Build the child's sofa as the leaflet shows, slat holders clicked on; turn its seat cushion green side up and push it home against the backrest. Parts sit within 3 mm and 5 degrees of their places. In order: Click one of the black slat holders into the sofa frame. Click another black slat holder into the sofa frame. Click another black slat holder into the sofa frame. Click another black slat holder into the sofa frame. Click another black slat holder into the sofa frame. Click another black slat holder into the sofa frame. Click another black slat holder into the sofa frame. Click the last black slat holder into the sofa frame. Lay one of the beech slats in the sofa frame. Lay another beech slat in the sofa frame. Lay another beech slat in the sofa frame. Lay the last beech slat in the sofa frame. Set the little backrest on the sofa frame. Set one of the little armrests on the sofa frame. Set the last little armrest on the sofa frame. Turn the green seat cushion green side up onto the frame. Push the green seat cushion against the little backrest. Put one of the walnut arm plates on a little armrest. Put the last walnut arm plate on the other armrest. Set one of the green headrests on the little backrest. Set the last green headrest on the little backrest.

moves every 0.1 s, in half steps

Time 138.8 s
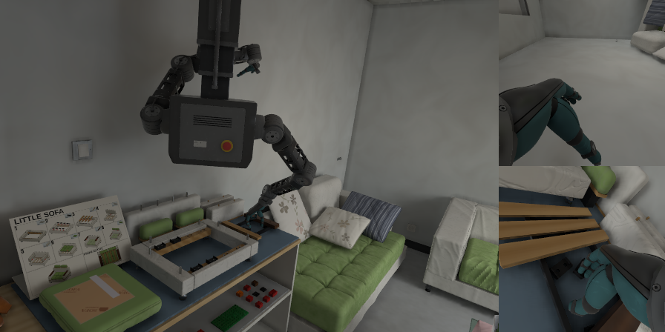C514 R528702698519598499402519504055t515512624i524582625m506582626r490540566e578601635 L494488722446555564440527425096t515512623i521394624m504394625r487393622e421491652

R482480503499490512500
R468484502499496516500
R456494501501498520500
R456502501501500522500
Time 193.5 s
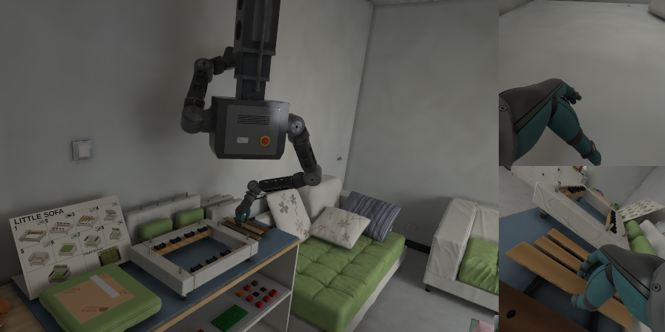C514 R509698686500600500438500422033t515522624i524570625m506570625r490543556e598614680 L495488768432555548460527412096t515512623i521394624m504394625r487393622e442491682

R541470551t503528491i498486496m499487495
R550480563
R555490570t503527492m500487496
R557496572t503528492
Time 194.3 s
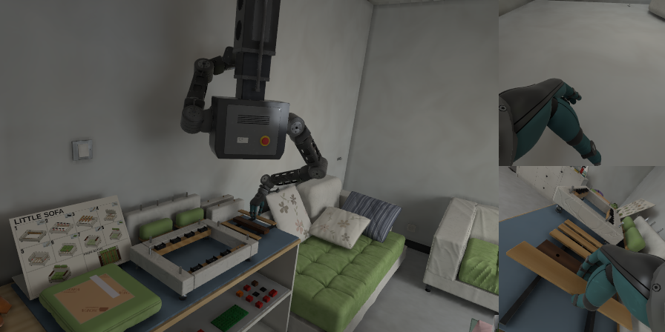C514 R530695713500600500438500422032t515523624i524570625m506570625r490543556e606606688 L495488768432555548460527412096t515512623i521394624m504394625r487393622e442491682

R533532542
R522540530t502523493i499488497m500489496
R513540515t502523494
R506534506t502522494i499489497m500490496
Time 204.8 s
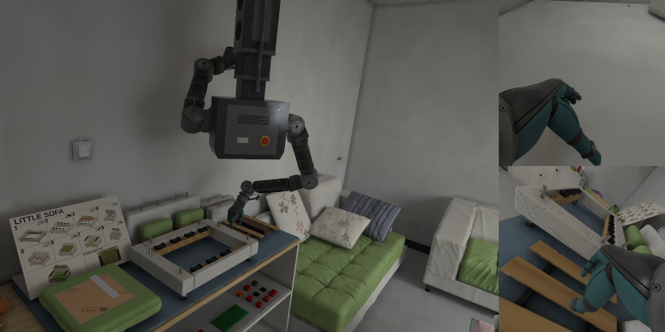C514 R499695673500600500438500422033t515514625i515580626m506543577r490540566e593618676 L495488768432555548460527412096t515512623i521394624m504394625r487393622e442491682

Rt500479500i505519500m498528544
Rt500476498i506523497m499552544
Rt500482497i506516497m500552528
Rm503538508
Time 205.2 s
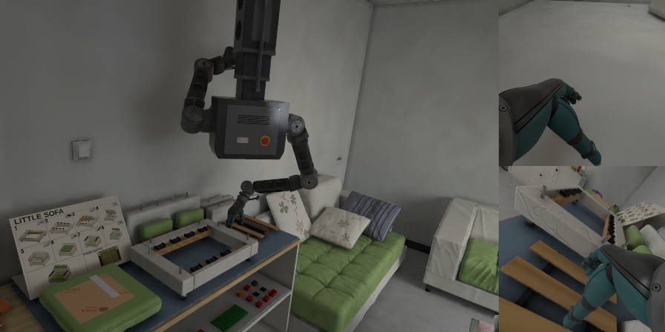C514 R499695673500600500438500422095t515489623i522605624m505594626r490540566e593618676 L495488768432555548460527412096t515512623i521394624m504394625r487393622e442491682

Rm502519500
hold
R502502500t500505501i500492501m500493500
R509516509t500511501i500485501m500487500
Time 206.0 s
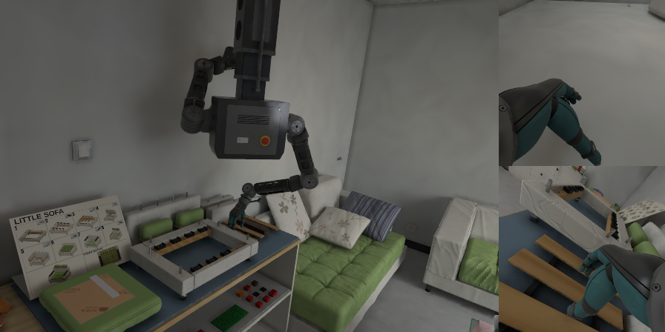C514 R501699676500600500438500422063t515507624i523584625m506585625r490540566e593618676 L495488768432555548460527412096t515512623i521394624m504394625r487393622e442491682

Rt500504500i500499500m500499500
Rt500510500i500498500m500497500r500500498
Rt500503500i500497500m500496500r500500499
Rt500504500i500495500m500495500r501500500
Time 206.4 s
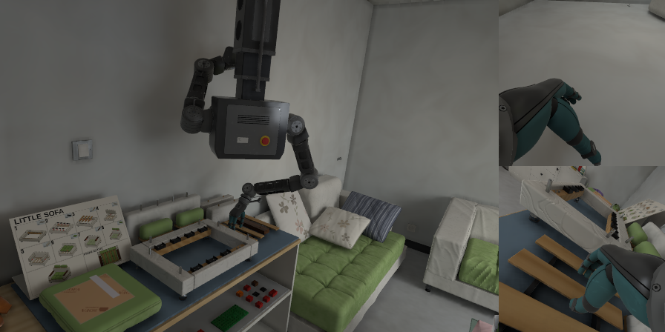C514 R501699676500600500438500422051t515515624i523580625m506581625r490540565e593618676 L495488768432555548460527412096t515512623i521394624m504394625r487393622e442491682

Ri500499500m500499500r500500501
Rt501511499i500496500m500496500r500500499
Rt500499500i500499500m500499500r499500500
R500510500t500506499i500495499m500495499r500500499
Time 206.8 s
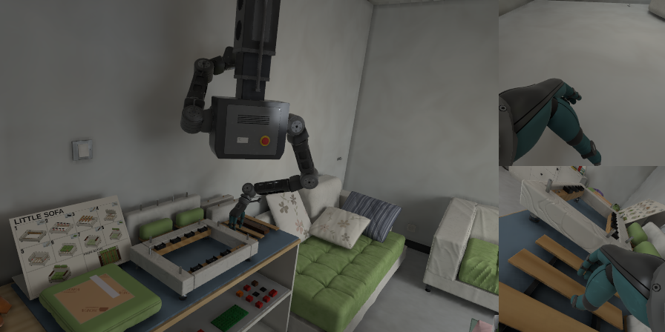C514 R501699676500600500438500422042t515520624i523576625m506577625r490540565e593618676 L495488768432555548460527412096t515512623i521394624m504394625r487393622e442491682

R500524500t499495500i500501500m500501500r500500501
R500534498t500497500m500501500
R500532498
R500522500
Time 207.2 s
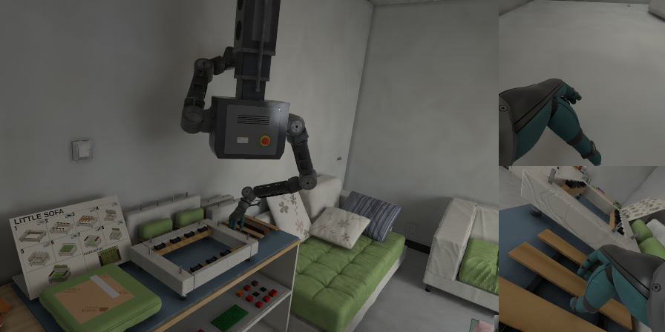C514 R501705675500600500438500422046t515517624i523577625m506577625r490540566e591619676 L495488768432555548460527412096t515512623i521394624m504394625r487393622e442491682

R500510500
hold
hold
Rt500505500i500495500m500490500
hold
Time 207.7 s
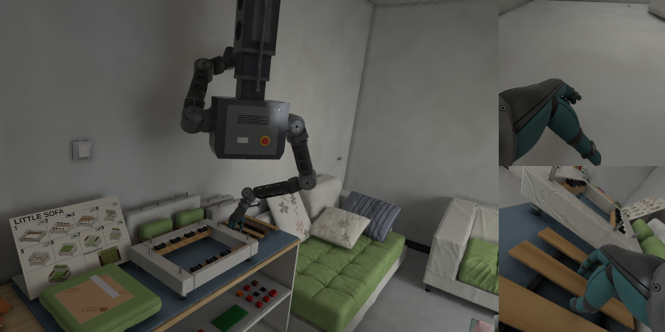C514 R501706675500600500438500422044t515517624i523576625m506576625r490540566e591619676 L495488768432555548460527412096t515512623i521394624m504394625r487393622e442491682

Ri500495500m500495500
Rt500500501i500495500m500502500
Rt500499500i500495500
Rt501514498i499494499m500492498r500500499
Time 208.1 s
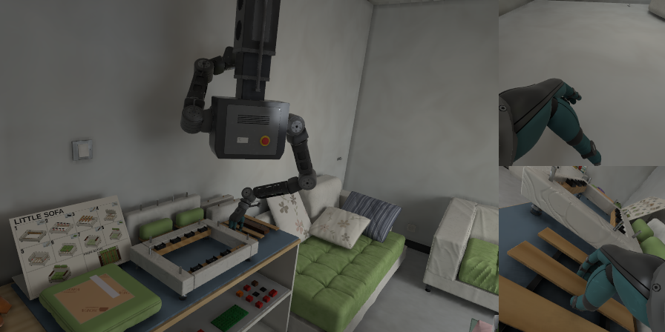C514 R501706675500600500438500422038t515519625i524570626m506572625r490540566e591619676 L495488768432555548460527412096t515512623i521394624m504394625r487393622e442491682

Rt503531490i499487496m499483494r500500497
Rt504542484i498482494m499479492
Rt504539485r500500497
Ri498480494m499480493r500500497
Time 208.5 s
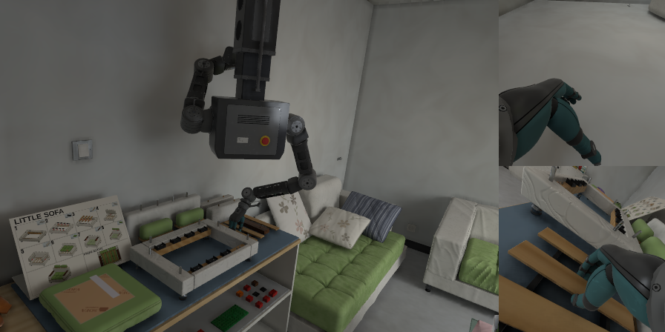C514 R501706675500600500438500422032t516523624i524570625m506569625r490540563e591619676 L495488768432555548460527412096t515512623i521394624m504394625r487393622e442491682

Rt503535487i498481494m499481493
Rt502531489i498484495m500483494r500500497
Rt502527491i498486496m500485495r500501497
Rt501522494i499489497m500488496
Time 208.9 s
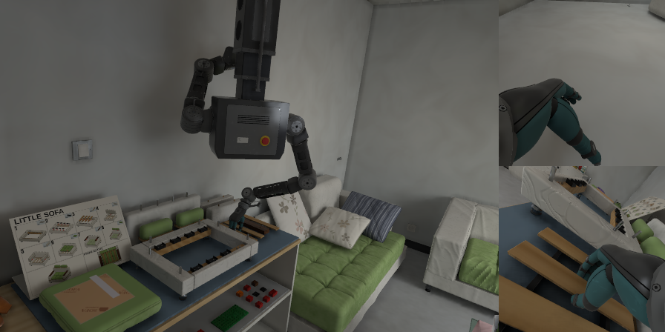C514 R501706675500600500438500422032t515522624i523569625m506569625r490541559e591619676 L495488768432555548460527412096t515512623i521394624m504394625r487393622e442491682

R500494500t501520495i499490498m499489497r500501497
R502484502t501519495i499491498m500490497r500501498
R504472506t501518496r500501498
R509464513r500501499
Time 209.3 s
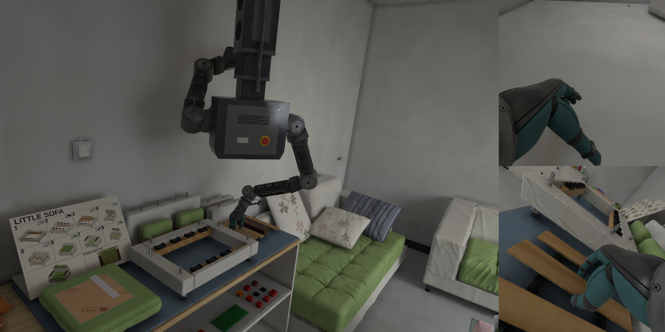C514 R501702676500600500438500422033t515521624i523569625m507569625r490542556e592619676 L495488768432555548460527412096t515512623i521394624m504394625r487393622e442491682

R520460525t501522494i499489497m499488496r500501499
R530460538t501524493
R543468553t502525493i499489497m499487495
R550478563t502526493i499488497
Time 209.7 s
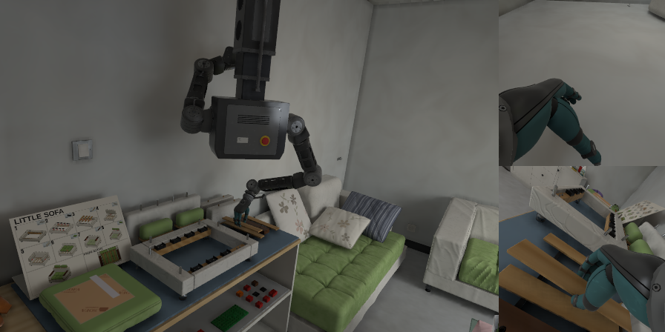C514 R508695684500600500438500422033t515522624i524569625m506569625r490543556e598615679 L495488768432555548460527412096t515512623i521394624m504394625r487393622e442491682

R555486572
R557492574
R557496574
R557500574
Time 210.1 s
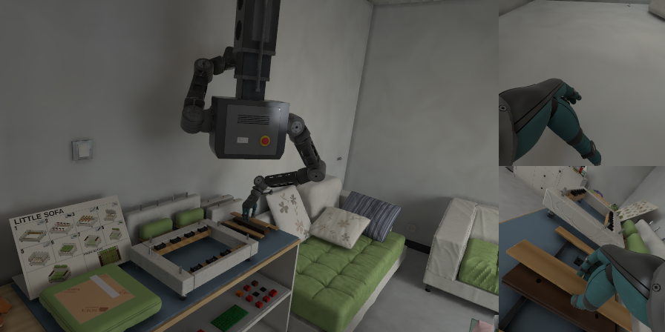C514 R519693699500600500438500422033t515521624i524569625m506569625r490543556e604609684 L495488768432555548460527412096t515512623i521394624m504394625r487393622e442491682

R557502572t502525493i498489497
R557506572
R554512568
R548522559
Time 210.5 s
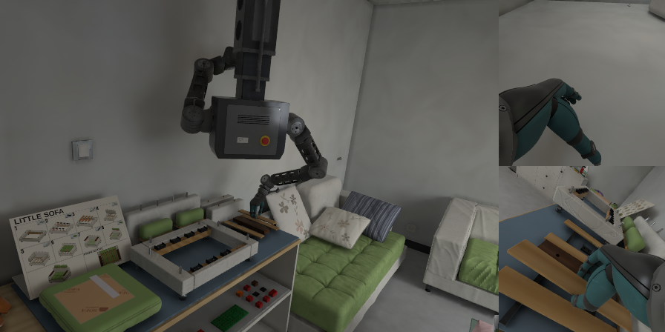C514 R531695713500600500438500422033t515521624i523569625m506569625r490543556e606606688 L495488768432555548460527412096t515512623i521394624m504394625r487393622e442491682

R537530545502498498500
R524536532
R513534517
R506530506500500500500
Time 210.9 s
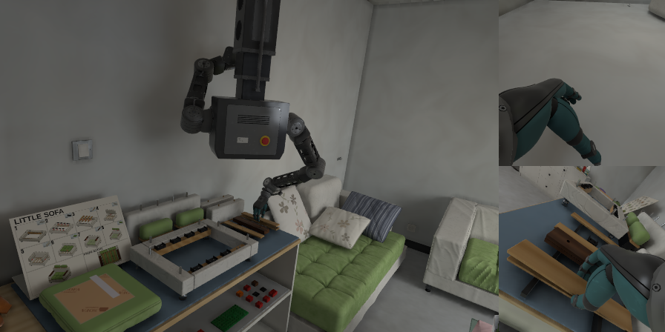C514 R535701719500600500439501421033t515521624i523569625m506569625r490543556e603607690 L495488768432555548460527412096t515512623i521394624m504394625r487393622e442491682

R502520502
R498512500
Rt502527492
Rt502529491i499488497m499487496
Rt502530491i499487497
hold
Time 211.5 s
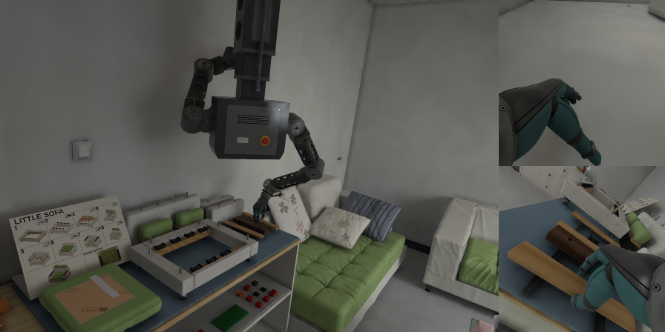C514 R535703719500600500439500421032t515521624i523569625m506568624r490543556e602608690 L495488768432555548460527412096t515512623i521394624m504394625r487393622e442491682

hold
Rt501516497i499494499m500493499
R500506502t500501500i500501500m500499500
Rt500498500i500502500m500502500
Rt500497500i500504500m500504501
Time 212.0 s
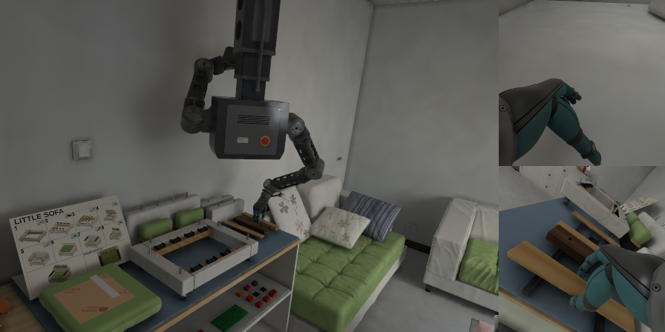C514 R535703719500600500439500421036t516518625i523570625m506569623r490543556e602608690 L495488768432555548460527412096t515512623i521394624m504394625r487393622e442491682

Rt500497500i500504500m500504501
hold
Ri500502500m500504502
Rm500505502
hold
Rm499506502
hold
R498504498500500500500m499506503
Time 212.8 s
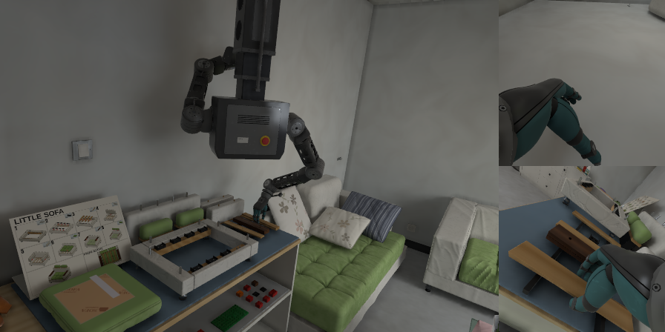C514 R535703719500600500439500421042t516516625i523574625m506571623r490543556e602608690 L495488768432555548460527412096t515512623i521394624m504394625r487393622e442491682

Rm500506503
Rm500506503
Rm500507503
R498504498
R498496496
R496484496
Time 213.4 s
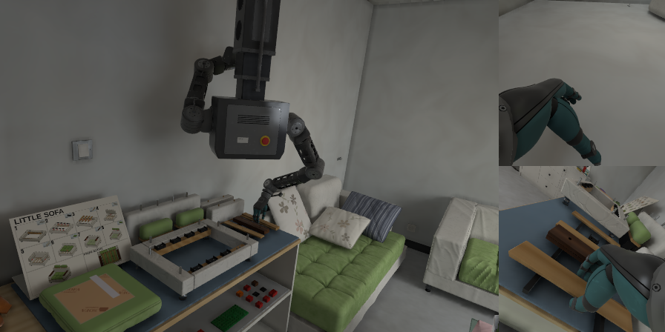C514 R535703719500600500439500421044t516516625i523574625m506575625r490543556e602608690 L495488768432555548460527412096t515512623i521394624m504394625r487393622e442491682

R495472492500506498500t500501500m500502501r500499502
R493462491500510500500t500495499i500507500m500504499r500499505
R487462483500518500500r500499505
R480466477500524500500t500496500r500499505
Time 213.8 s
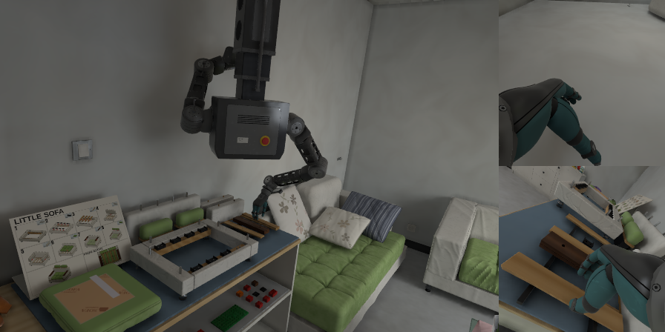C514 R534696717500600500434500425052t515513624i523579625m506580625r490542560e607605688 L495488768432555548460527412096t515512623i521394624m504394625r487393622e442491682

R474478468500532500500i500503500r500499505
R472490464500536500500r500499505
R470498462500538500500
R468500462500538500500
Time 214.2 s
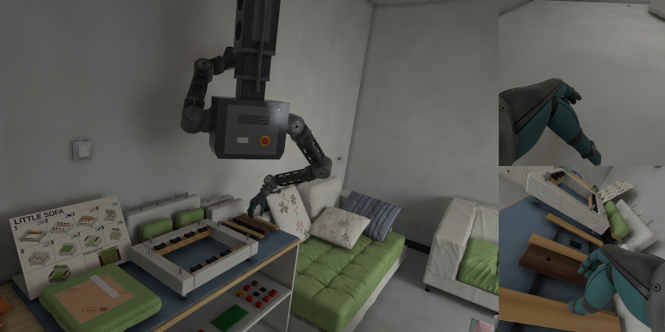C514 R528693711501600500418501443055t515512625i523582625m506581625r490541565e611604683 L495488768432555548460527412096t515512623i521394624m504394625r487393622e442491682

R468500464500540500500
R468500462500538500500
R468500462500538500500
R468500462500538500500
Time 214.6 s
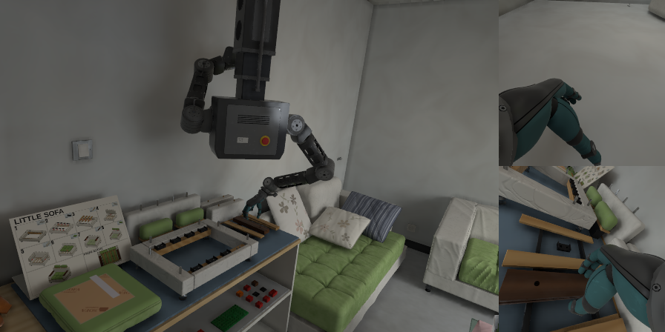C514 R522693703501600500406501467055t515512625i523582625m506581625r490541566e613604676 L495488768432555548460527412096t515512623i521394624m504394625r487393622e442491682

R468500462500538500500
R468500462500538500500
R468500462500538500500e491518427
R468502462502540500500
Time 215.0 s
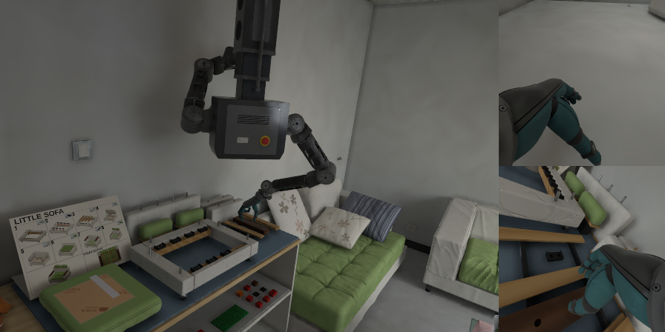C514 R516693696501600500400501493055t515512625i523582625m506581625r490541566e612607665 L495488768432555548460527412096t515512623i521394624m504394625r487393622e442491682

R468504462502540500500
R468506462500538500500
R468508462500538500500
R468510462502538500500
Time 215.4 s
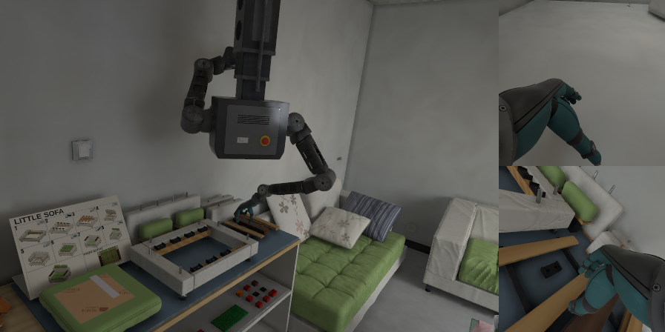C514 R509694688500600500402500520055t515512625i523582625m506581625r490541566e606611646 L495488768432555548460527412096t515512623i521394624m504394625r487393622e442491682

R468512462502538500500
R468514464500538500500
R470516464500538500500
R472518464500536498500e422488405
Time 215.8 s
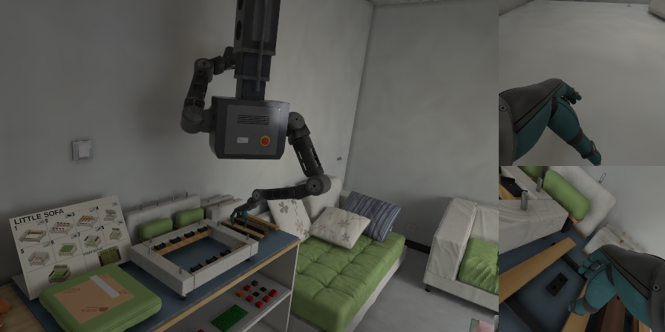C514 R503697681500600500411500546055t515512625i523582625m506581625r490541566e593612624 L495488768432555548460527412096t515512623i521394624m504394625r487393622e442491682

R476518468502530498500e436488432
R481518479502522498500e455492459
R489516487500514500500e473496480
R495514492500508500500e486500493
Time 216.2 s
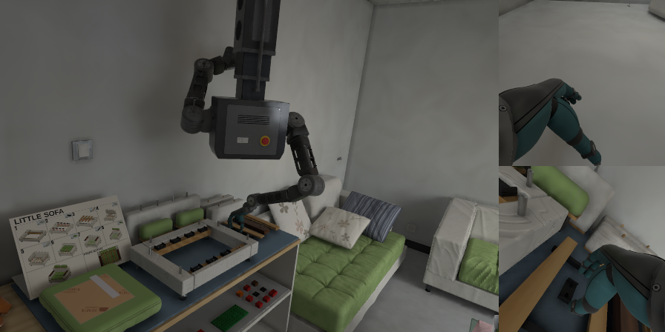C514 R499701676500600500420500560055t515512625i523582625m506581625r490541566e583610614 L495488768432555548460527412096t515512623i521394624m504394625r487393622e442491682

hold
R498502498
hold
hold
hold
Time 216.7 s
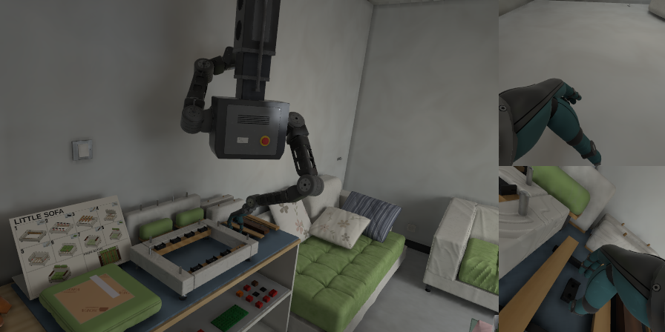C514 R499701675500600500421500561055t515512625i523582625m506581625r490541566e582610614 L495488768432555548460527412096t515512623i521394624m504394625r487393622e442491682

R500516500e507508515
R500532498e508514527
R500538500
R500530500
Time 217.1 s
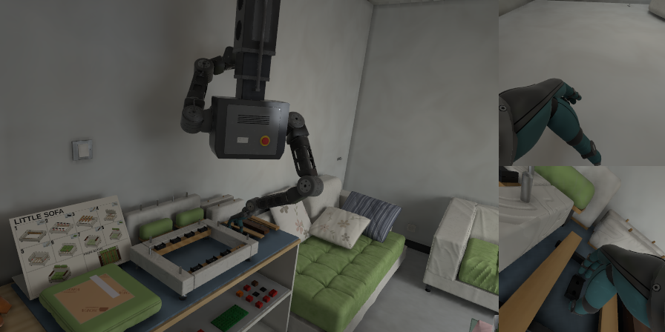C514 R499707675500600500421500561055t515512625i523582625m506581625r490541566e583612617 L495488768432555548460527412096t515512623i521394624m504394625r487393622e442491682

R500516500
hold
hold
Rt500512500i500488500m500489500
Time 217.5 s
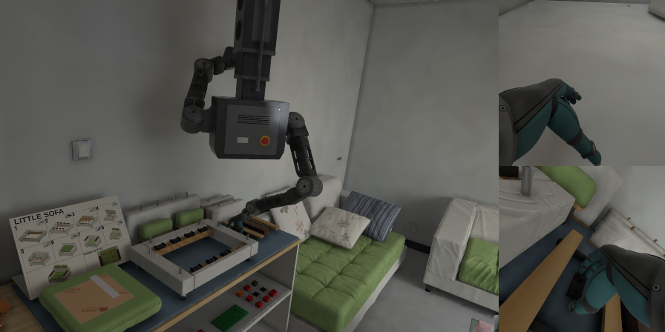C514 R499708675500600500421500561055t515512625i523582625m506581625r490541566e582612618 L495488768432555548460527412096t515512623i521394624m504394625r487393622e442491682

Rt500510499i500495500m500496500
Rt499504500m500497500
Rt500506499i500497499m500497499
Rt501521496i499486498m500487497r500500498
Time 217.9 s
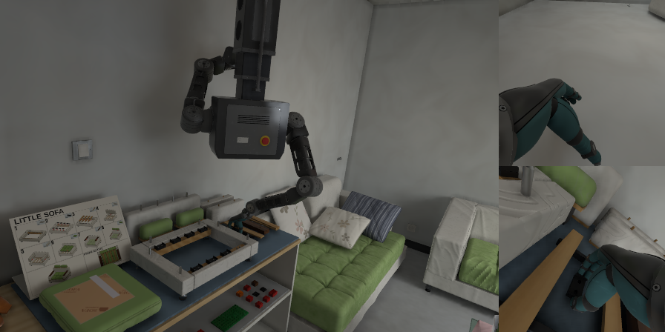C514 R499708675500600500421500561043t515518625i523576625m506576625r490541566e582612618 L495488768432555548460527412096t515512623i521394624m504394625r487393622e442491682

Rt503536488i498479495m500481494r500500497
Rt504541485i498478495m500480493
Rt505542484i498478494m499480493r500500497
Rr500500497
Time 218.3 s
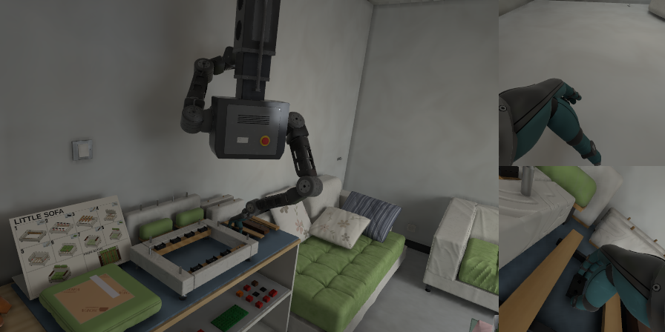C514 R499708675500600500421500561040t515520624i523574625m506574625r490541562e582612618 L495488768432555548460527412096t515512623i521394624m504394625r487393622e442491682

Rt504538487i498479495m499481494
Rt503534489i499482496m500483495r500500497
Rt502528492i499485497m500486496
R500490500t502525493i499486497m500488496r500501497
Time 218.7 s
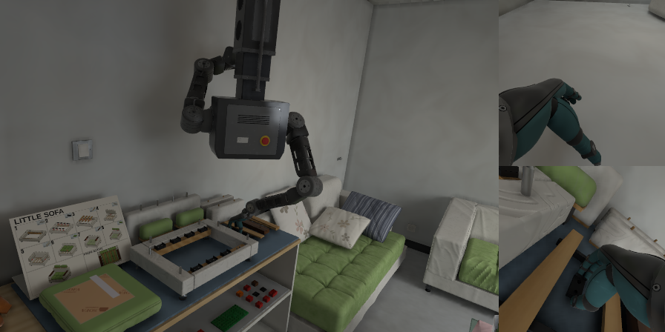C514 R499708675500600500421500561040t515519625i524574625m506575625r490541559e582612618 L495488768432555548460527412096t515512623i521394624m504394625r487393622e442491682

R500478498t502522495i499488498m500489497
R501460492500494500500t501520495i499489498r500501498e530492504
R501448484500490500500r500501498
R502438472500482500500t502523495i499488498r500501499
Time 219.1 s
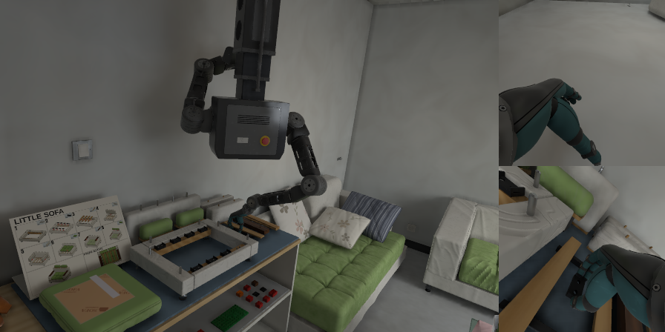C514 R499700673500600500418500558041t515519624i524574625m507574625r490542556e587611618 L495488768432555548460527412096t515512623i521394624m504394625r487393622e442491682

R501434456498474500500t502527493i498486497m499487496r500501499
R502438444500466500500t503531491i498484496m499485495
R502442436500462502500t503532491i498483496m499484495
R501446430500458502500
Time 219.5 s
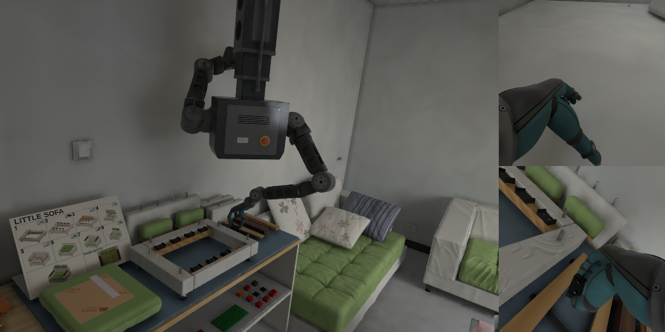C514 R499687661500600500407500536040t515519624i523574625m506574625r490543556e599606621 L495488768432555548460527412096t515512623i521394624m504394625r487393622e442491682

R503446432498458500500t503532490
R502452434498458500500m500485495
R503458432498460500500t503531491i499485497m500486496
R501468432500458500500t503530492
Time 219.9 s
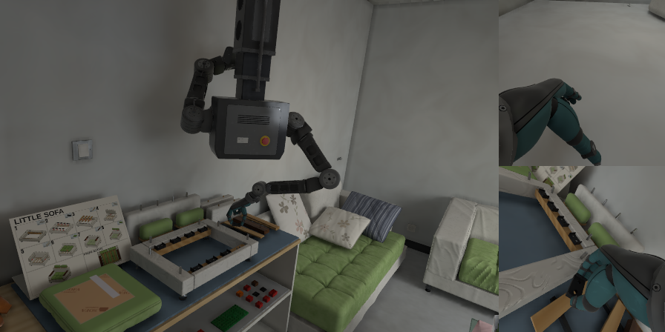C514 R500678647500600500400500508040t516519624i524574625m506574625r490543556e608604629 L495488768432555548460527412096t515512623i521394624m504394625r487393622e442491682

R501474432500458500500t503529492
R502482434500458502500t503528493i498486497m499487496
R503484432498460502500t502526493
R503486432498460500500i498487497m499488496
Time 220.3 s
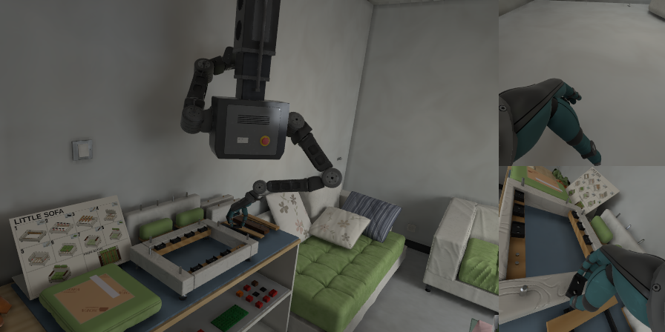C514 R501674634500600500402500480040t516519624i523574625m506574625r490543556e611604635 L495488768432555548460527412096t515512623i521394624m504394625r487393622e442491682

R501486432498460500500t502525494
R501488432500458500500
R503490432500458500500t502527493i499486497
R501492432500458500500
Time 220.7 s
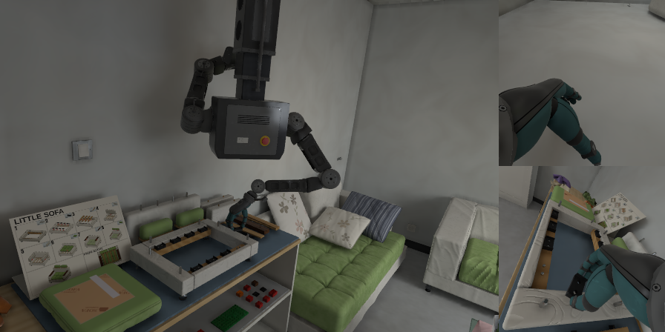C514 R501672622500600501410500456040t516519624i523574625m506574625r490543556e609607639 L495488768432555548460527412096t515512623i521394624m504394625r487393622e442491682

R503496432498460500500
R503504432498460500500
R502512434498460500500
R500518442500464500500
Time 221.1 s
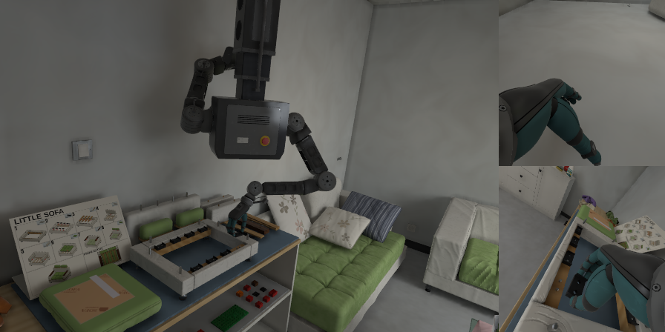C514 R501673606500600500429500430040t516519624i523574625m506574625r490543556e604611640 L495488768432555548460527412096t515512623i521394624m504394625r487393622e442491682

R501520454500472500500t501528492m500487496
R502516470498482500500
R501514482498490500500
hold
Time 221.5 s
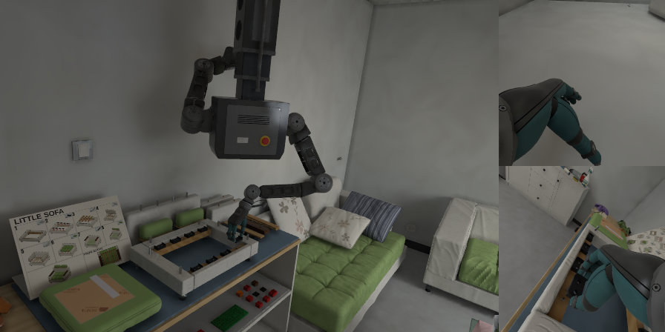C514 R502677601500600500438500422040t516519624i523574625m506574625r490543556e600614641 L495488768432555548460527412096t515512623i521394624m504394625r487393622e442491682

hold
R500500500500500500500
hold
R500500500
R502504502
R506510502
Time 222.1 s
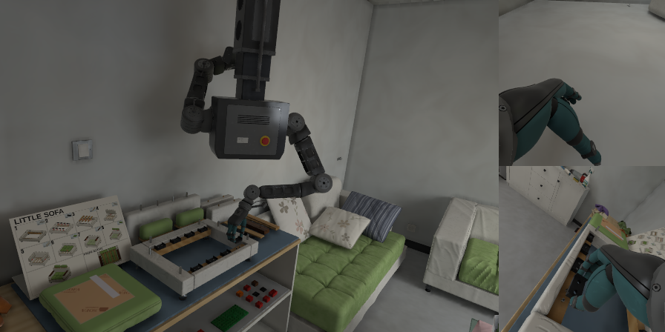C514 R502677601500600500438500422040t516519624i523574625m506574625r490543556e600614641 L495488768432555548460527412096t515512623i521394624m504394625r487393622e442491682

R510520503500498500500
R512530503
R508534503
R504532502
